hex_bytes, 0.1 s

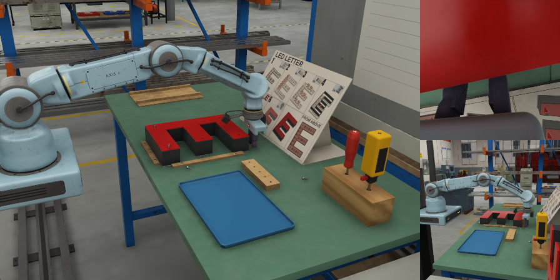R 149 610 1302, 1 100 0, -27 0 96, 22. Base. Camera 622, 0 42 91, 100 -1 0

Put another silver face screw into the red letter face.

8017F87FA800800800B23800800800
